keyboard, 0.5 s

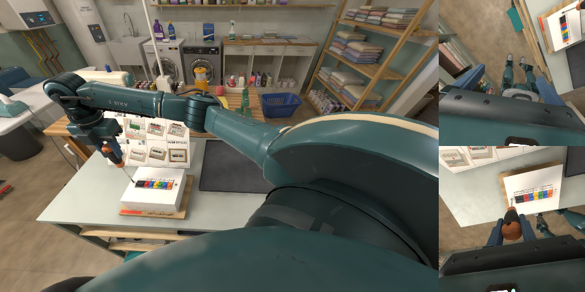R -340 360 336, -1 100 0, 100 1 -3, 32. L -334 164 24, 0 100 -1, 70 1 71, 109. Base. Head -45 44. Camera 626, 0 70 72, 100 0 0

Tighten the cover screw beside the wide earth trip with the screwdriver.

R> d5 w2 i1 q62 x32
